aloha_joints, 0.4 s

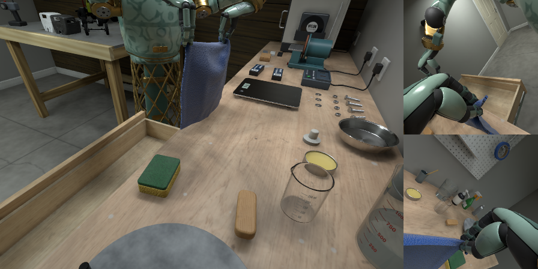R joints 137 4 50 86 -93 -45 83, 512 -1 1142, 26 2 -97, 96 8 26, 0, tips 12 29 104, 18 41 105, 3 39 105. L joints 130 61 57 97 -31 -65 -50, 369 162 1115, -12 -21 -97, -28 94 -17, 0, tips 13 -30 105, 18 -43 106, 4 -42 105. Torso joints 750. Camera 1024 -159 1245, -76 31 -57, 35 94 4
[2.272, 1.073, 0.987, 1.691, -0.533, -1.129, -0.876, 0.00, 0.013, -0.030, 0.105, 0.018, -0.043, 0.106, 0.004, -0.042, 0.105, 2.394, 0.072, 0.867, 1.509, -1.627, -0.792, 1.441, 0.00, 0.012, 0.029, 0.104, 0.018, 0.041, 0.105, 0.003, 0.039, 0.105, 0.750]

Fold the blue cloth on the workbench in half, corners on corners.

[2.273, 1.074, 0.986, 1.692, -0.533, -1.130, -0.875, 0.00, 0.017, -0.063, 0.087, 0.015, -0.019, 0.093, 0.004, -0.031, 0.099, 2.393, 0.072, 0.867, 1.508, -1.627, -0.792, 1.441, 0.00, 0.017, 0.062, 0.087, 0.014, 0.018, 0.092, 0.004, 0.028, 0.099, 0.750]
